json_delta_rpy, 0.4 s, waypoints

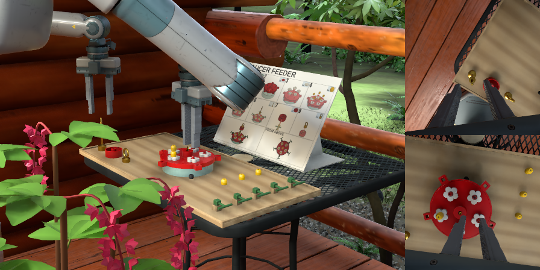R 534 -226 833, 1 0 -100, -38 -92 0, 29. L 571 131 876, 0 0 -100, 31 -95 0, 49. Camera -816 -1031 1292, 84 48 -27, 50 -87 0

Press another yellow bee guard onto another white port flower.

{"right": {"position": {"x": -41.0, "y": -128.9, "z": -42.3}, "rotation": {"roll": -0.3, "pitch": 0.5, "yaw": 0.0}, "grip": 0.25}, "left": {"position": {"x": 0.1, "y": -0.2, "z": 0.0}}}
